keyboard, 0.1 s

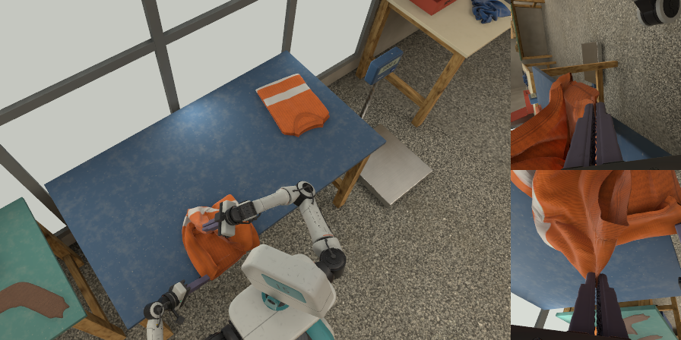R -155 1488 572, -62 78 5, -1 6 -100, 4. L -162 1662 411, 67 47 58, -32 88 -35, 3. Base. Camera 1684, 2 87 49, 100 -3 0

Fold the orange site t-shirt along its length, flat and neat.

R> a1 f1 s7 i2 q2 x1 L> x2
